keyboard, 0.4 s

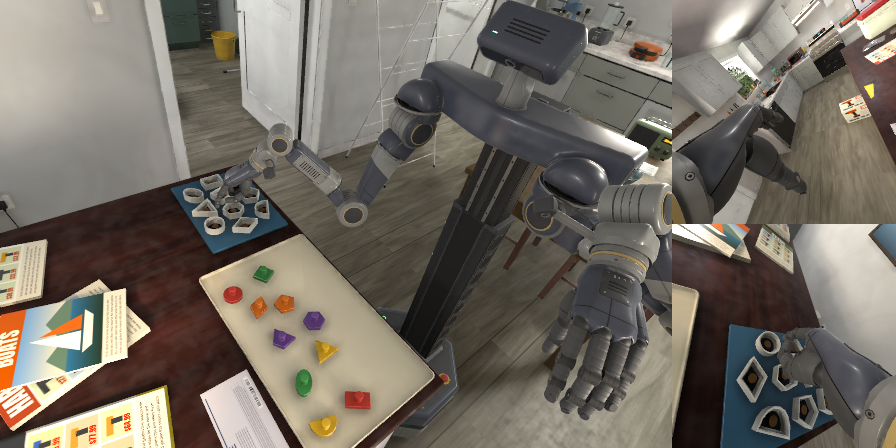R -198 726 860, 0 100 0, -99 0 -11, 0, tips 33 78 95, 29 110 122, 6 40 64, -10 38 59, -22 38 55. L 319 412 226, -22 91 -36, 47 42 78, 96, tips 15 12 123, 21 -106 124, 4 -106 125, -13 -107 122, -28 -104 102. Base. Camera 821, 8 67 74, 99 -12 0

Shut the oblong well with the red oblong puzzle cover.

R> d6 s7 thumb 0 -2 1
